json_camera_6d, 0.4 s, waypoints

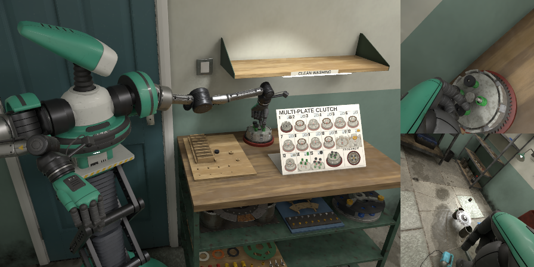R -251 218 740, 10 93 36, 80 14 -58, 5, tips 15 32 125, 16 61 126, 7 43 74, -10 40 66, -21 39 59. L 326 -47 1635, 1 97 26, 10 25 -96, 26, tips 14 -18 124, 16 -73 125, 7 -44 74, -10 -40 66, -22 -39 60. Base. Camera 801, 0 -90 -44
{"right": {"position": [-0.251, 0.218, 0.740], "rotation": [0.592, -0.350, 0.726, 0.799, 0.138, -0.585], "gripper": 0.005, "thumb": [0.015, 0.032, 0.125], "index": [0.016, 0.061, 0.126], "middle": [0.007, 0.043, 0.074], "ring": [-0.010, 0.040, 0.066], "little": [-0.021, 0.039, 0.059]}, "left": {"position": [0.326, -0.047, 1.635], "rotation": [0.994, -0.038, 0.098, 0.105, 0.253, -0.962], "gripper": 0.026, "thumb": [0.014, -0.018, 0.124], "index": [0.016, -0.073, 0.125], "middle": [0.007, -0.044, 0.074], "ring": [-0.010, -0.040, 0.066], "little": [-0.022, -0.039, 0.060]}, "base": [0.000, 0.000, 0.000]}

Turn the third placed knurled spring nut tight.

{"right": {"position": [-0.251, 0.218, 0.740], "rotation": [0.592, -0.350, 0.726, 0.799, 0.138, -0.585], "gripper": 0.006, "thumb": [0.015, 0.033, 0.125], "index": [0.016, 0.061, 0.126], "middle": [0.006, 0.043, 0.074], "ring": [-0.010, 0.040, 0.066], "little": [-0.021, 0.039, 0.059]}, "left": {"position": [0.301, -0.055, 1.631], "rotation": [0.995, -0.042, 0.088, 0.095, 0.250, -0.964], "gripper": 0.026, "thumb": [0.015, -0.018, 0.124], "index": [0.015, -0.074, 0.125], "middle": [0.007, -0.044, 0.073], "ring": [-0.010, -0.040, 0.065], "little": [-0.022, -0.039, 0.060]}, "base": [0.000, 0.000, 0.000]}
